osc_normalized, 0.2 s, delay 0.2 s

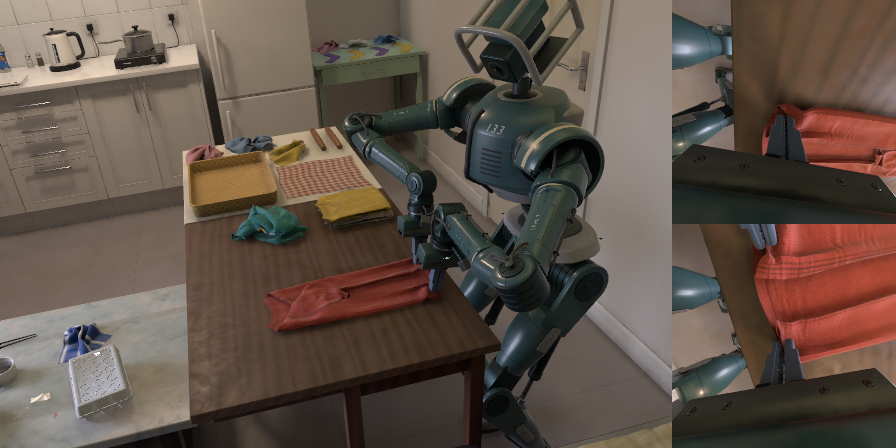R 280 -25 810, 11 16 -98, 99 0 11, 5. L 287 103 812, 12 -16 -98, 99 -1 13, 2. Base. Camera 743 1225 1656, -17 -86 -48, -97 24 -9

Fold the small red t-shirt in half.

[-0.002, -0.005, 0.074, 0.000, 0.000, 0.000, 0.89, 0.000, -0.002, 0.077, 0.000, 0.000, 0.000, 1.00, 0.000, 0.000, 0.000]
